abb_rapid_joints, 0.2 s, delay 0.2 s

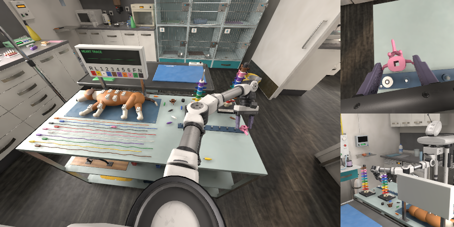R joints 6 82 80 52 69 107 110, 686 -373 83, -57 -6 -82, -11 99 0, 60. Torso joints 634. Base. Camera 250 8 606, 69 7 -72, 10 -100 0
MoveAbsJ [6.2,82.5,80.2,52.3,69.1,107.3,110.0], vmax, fine, tool0;
g_MoveTo 59.5;
Set_torso [634.0];
Set_base [0.0,0.0,0.0];

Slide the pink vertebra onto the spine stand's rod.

MoveAbsJ [-6.4,84.4,75.6,65.5,65.4,98.4,83.2], vmax, fine, tool0;
g_MoveTo 49.6;
Set_base [0.2,-0.2,0.0];
